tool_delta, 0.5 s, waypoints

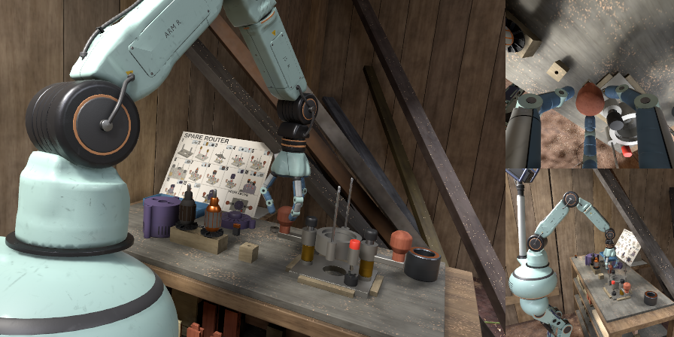R 107 271 937, 0 100 0, 98 0 -21, 54, tips 0 -35 146, 30 17 146, -30 18 147. Base. Camera 422, 2 18 98, 100 -9 0

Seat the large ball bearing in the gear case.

R509460455500500500490t500505500i496498500m504497500
